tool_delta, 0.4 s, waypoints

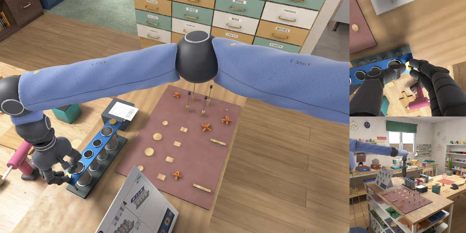R -352 754 367, -1 100 0, -69 -1 -72, 7, tips 0 -15 177, 15 12 177, -15 16 179. Base. Camera 909, 2 77 63, 100 -2 0

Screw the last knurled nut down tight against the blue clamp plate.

R503500507500500590507t500500500i500522507m500492497 B500500500
